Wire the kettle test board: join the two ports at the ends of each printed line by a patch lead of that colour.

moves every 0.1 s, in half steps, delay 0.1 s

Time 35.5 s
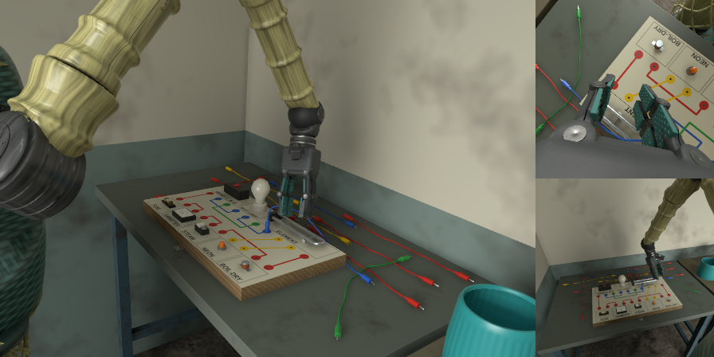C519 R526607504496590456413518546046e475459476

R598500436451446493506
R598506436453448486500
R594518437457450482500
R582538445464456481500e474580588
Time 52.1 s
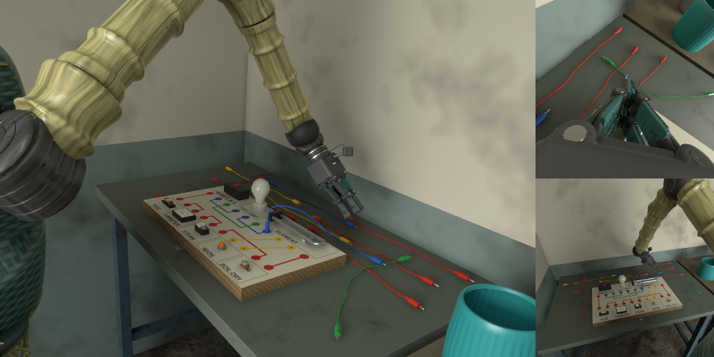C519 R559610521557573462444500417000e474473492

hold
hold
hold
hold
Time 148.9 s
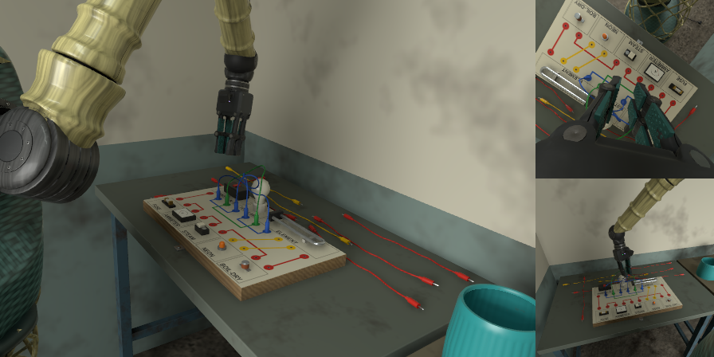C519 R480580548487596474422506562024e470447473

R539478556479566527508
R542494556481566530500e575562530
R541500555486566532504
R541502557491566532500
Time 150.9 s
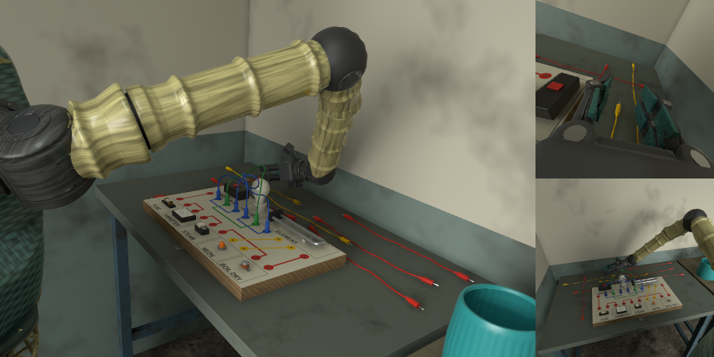C519 R509617606445531577581500558049e533517470

R464536543
R479520524
hold
R497498503
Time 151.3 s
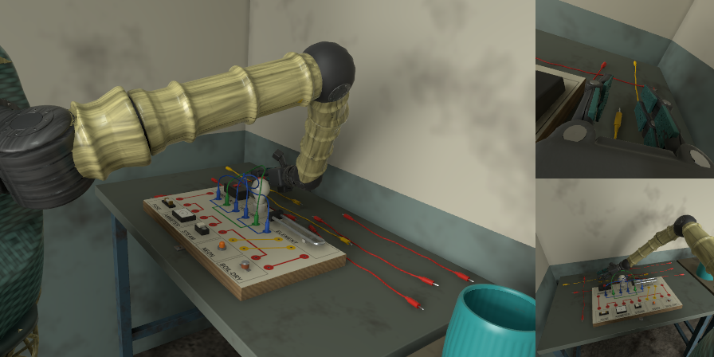C519 R504624614445531578582500558049e530524480

hold
hold
hold
R501500499
hold
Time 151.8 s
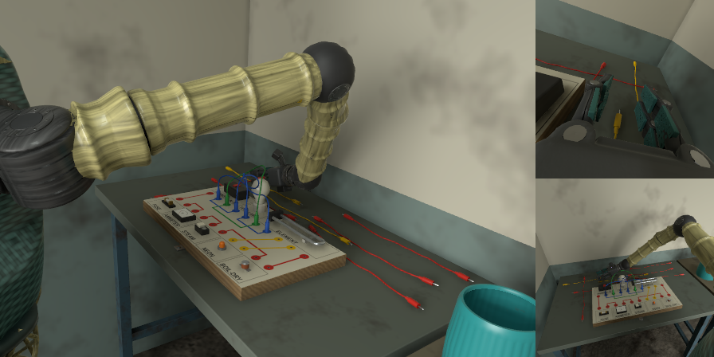C519 R503623614445531578582500557049e530524481

hold
hold
R503512495500500500489e500506503
R510526491500502500477e503514500
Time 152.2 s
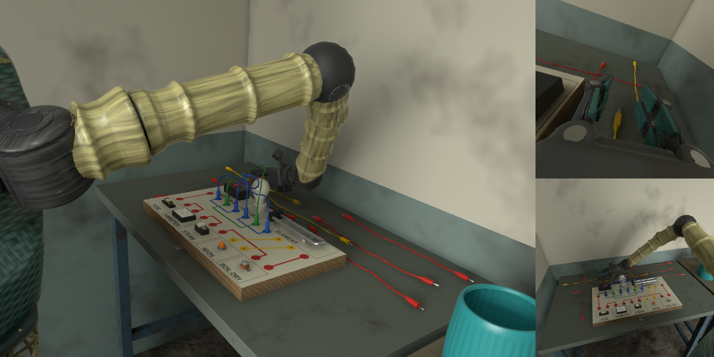C519 R504624614445531578582500557049e530524481

R513536488e506522500
R512540489
R507536493
R500528497
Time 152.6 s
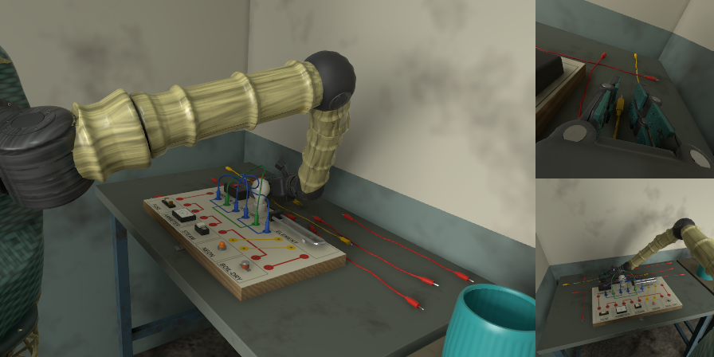C519 R506631611446531578582500557026e531528481

R499514499
hold
R500510500499500501497
R500510500499500501496
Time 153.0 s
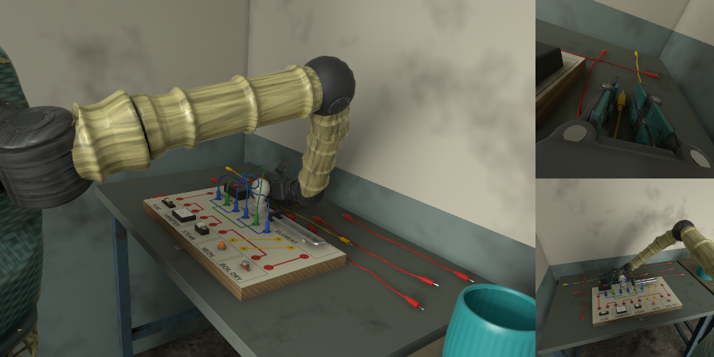C519 R506633611446530579582500557026e531531481

R497510500497500500500
R496510498
hold
hold
hold
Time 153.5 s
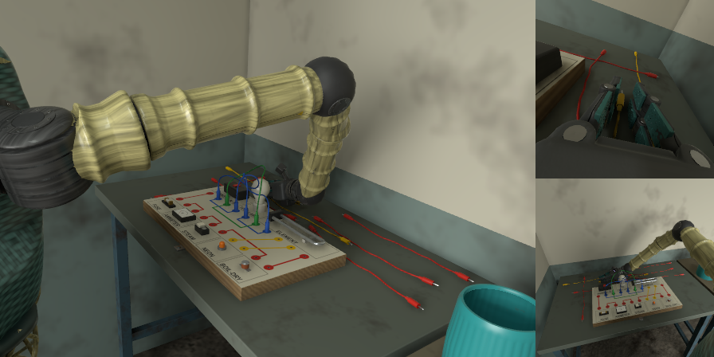C519 R507633611446530579582499557022e531531481

R496510498497500500503
hold
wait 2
R499508499
R499506499497500500490
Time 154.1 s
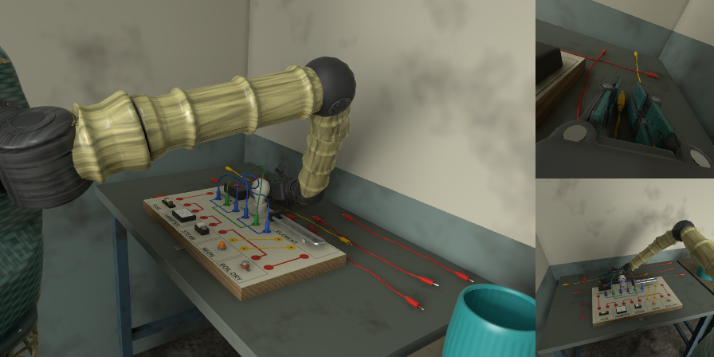C519 R507633611446530579583499556025e531531481

R499506499497500500490
R497506500497500500477
hold
hold
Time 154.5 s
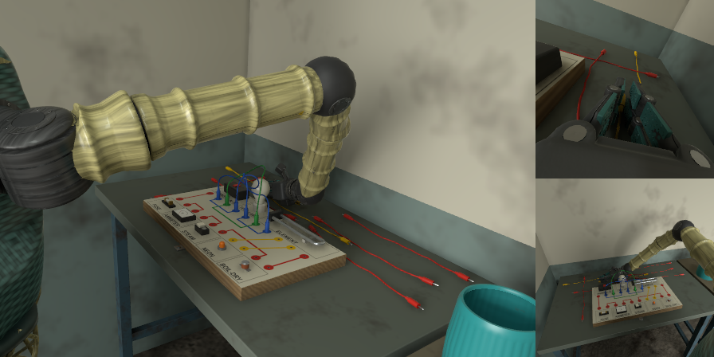C519 R507633611446530579583499556011e531531481

hold
hold
Re512518484
Re524536467
Re528542459
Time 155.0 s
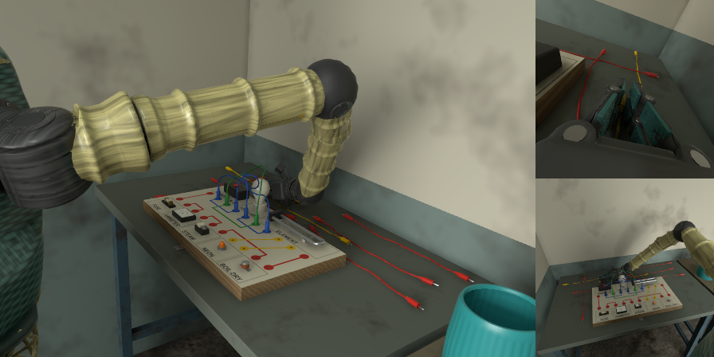C519 R507633611446530579583500556010e532532480

Re526544460
Re523546463
Re520546466
Re517542468
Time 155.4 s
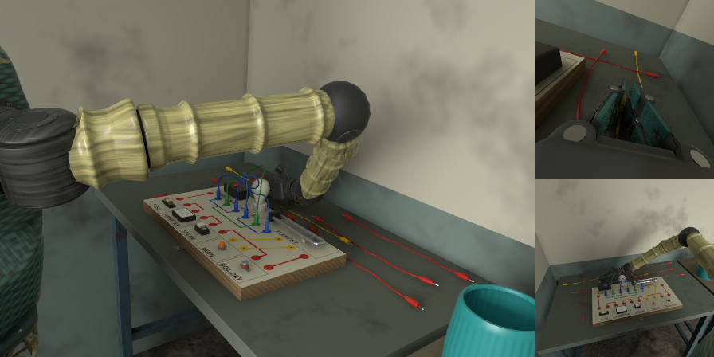C519 R507633611446530579583500556010e538541472

Re516544470
Re513540472
Re511540474
Re511538477
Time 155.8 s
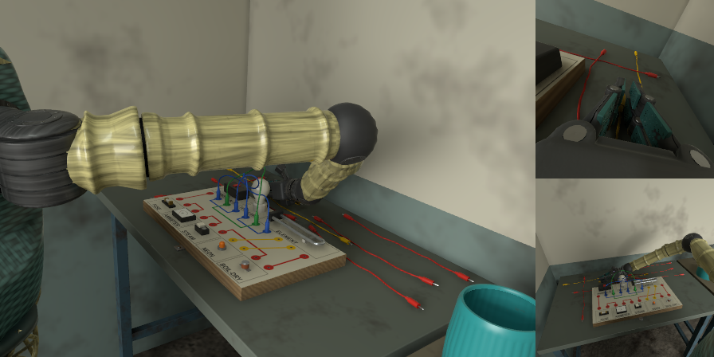C519 R507633612446530579583500556010e541550465

hold
hold
hold
hold
hold
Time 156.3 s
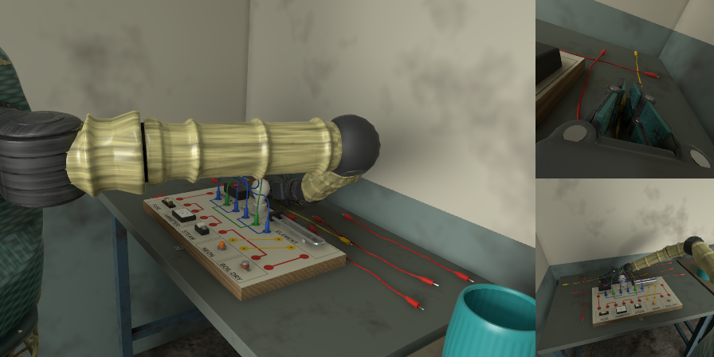C519 R507633612446530579583500556010e542555462

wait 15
R502502493
R511490479
R526474460
R538454444
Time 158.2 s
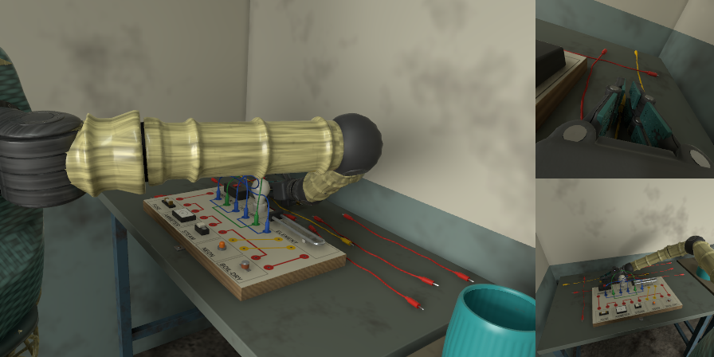C519 R508632609447531579583500556010e543554460

R546444432
R551440425e528522384
R551438419497498497500
R556438410492496494500
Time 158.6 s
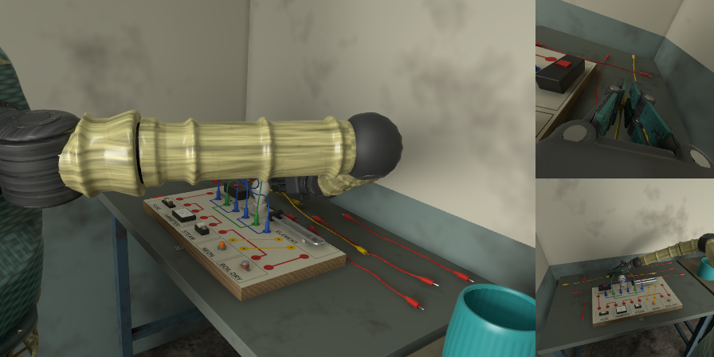C519 R518621594447532579583500556010e547551443

R543434405485494489500
R529440404477492483500e506496393
R525442397473490479500
R532440383467490476500e501544378
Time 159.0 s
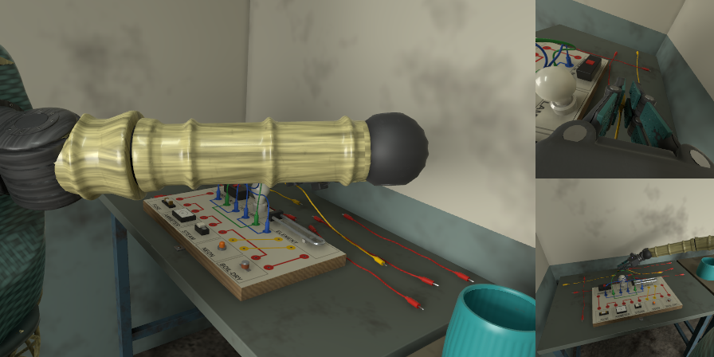C519 R526609576446543573580500559010e549545423

R535436383469490474500
R539444387469490474500
R536444393470488476500
R527446398470488476500
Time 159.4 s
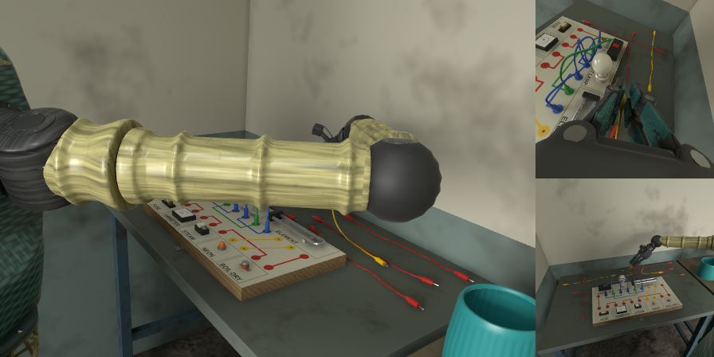C519 R533597551452566558576499565010e548550400

R525444399470490476500
R525442399473490476500
R525442399473490476500e491510460
R524444398473488473500e492508467
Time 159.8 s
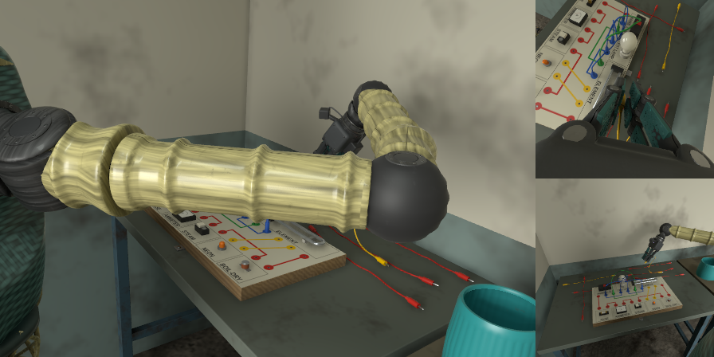C519 R539585529461583541572499570010e546552388

R525444399473488473500e493504471
R527444398474490475500e492506473
R527442398474490475500
R528444397473490473500
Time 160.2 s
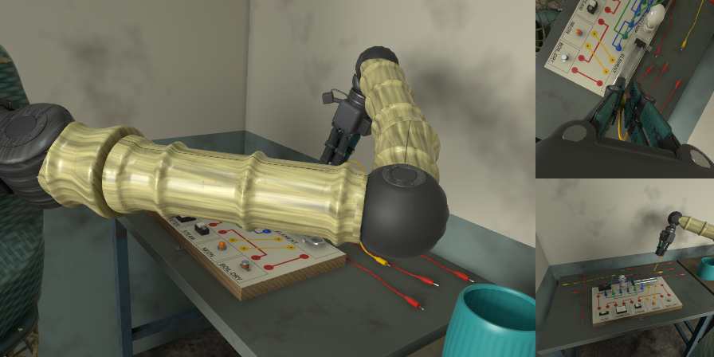C519 R545574507476594523567499575010e544554381

R528442397475490472500
R528442397475490472500
R522448405476488473500
R506468435481490479500
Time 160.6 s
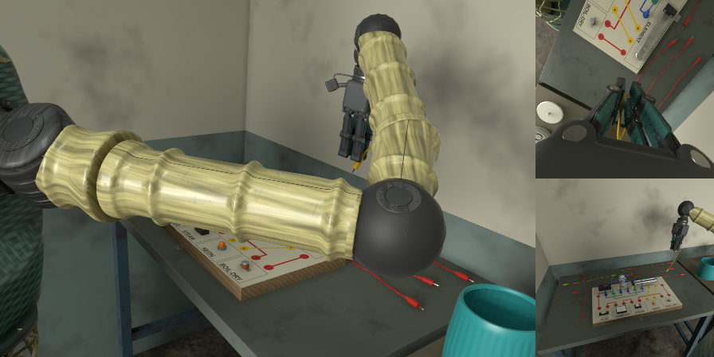C519 R550562485495600506561499579010e542557375

R492484461485492484500
R483490467487492482500
R480488459486490478500
R476484452484488476500
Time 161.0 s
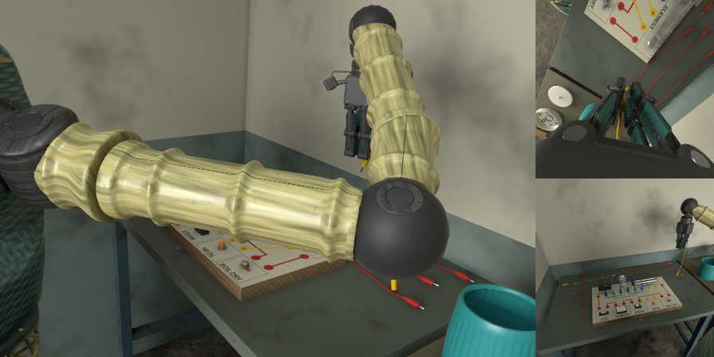C519 R551560479502600499558500581010e541556372

R463492455482486473500e476422452
R432514481482482473500
R399538507482478471500
R372560534484476474500
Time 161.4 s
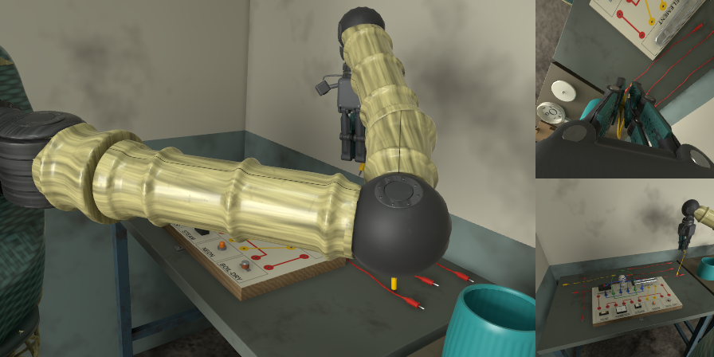C519 R548561476508600495556500583010e539553369

R351582556486476478500
R342598572488476481500
R346604579492480488500
R371594572496484493500
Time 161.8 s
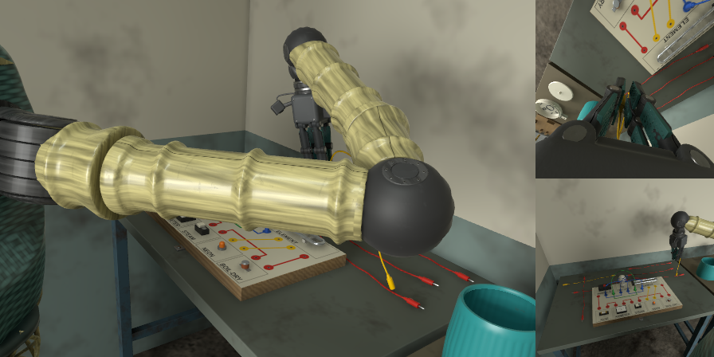C519 R527574485521597490545500589010e542550377

R408570556499490499500
R422560548500492500500e517524579
R422564551500490497500e515514591
R419562556499490496500e512516600
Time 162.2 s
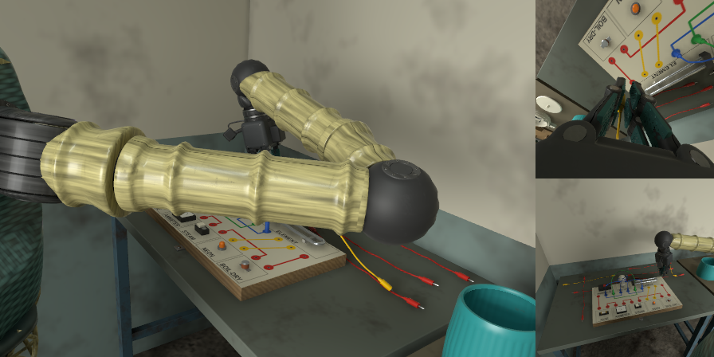C519 R506590498524596490538500592010e548558397

R412560557499490496500e508516608
R412560555500490497500e501500609
R419562551500490497500e497482605
R435566545499492499500
